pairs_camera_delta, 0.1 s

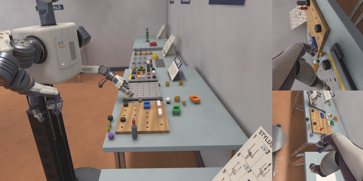R -300 82 709, 5 92 39, 54 -36 76, 39, tips 15 20 124, 24 74 126, 6 74 125, -10 40 66, -22 39 59. L -44 7 1397, 80 46 39, -22 -37 90, 96, tips 15 11 123, 23 -105 124, 5 -99 126, -10 -40 66, -21 -39 60. Base. Camera 589, -5 -92 -39

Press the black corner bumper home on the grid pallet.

R: thumb thumb_x=+0 thumb_y=+0 thumb_z=+0 index index_x=-1 index_y=+0 index_z=+0 middle middle_x=+0 middle_y=+1 middle_z=+0 ring ring_x=+0 ring_y=+0 ring_z=+0 little little_x=+0 little_y=+0 little_z=+0 | L: thumb thumb_x=+0 thumb_y=+1 thumb_z=+0 index index_x=+0 index_y=-1 index_z=+0 middle middle_x=+0 middle_y=-8 middle_z=+0 ring ring_x=+0 ring_y=+0 ring_z=+0 little little_x=+0 little_y=+0 little_z=+0
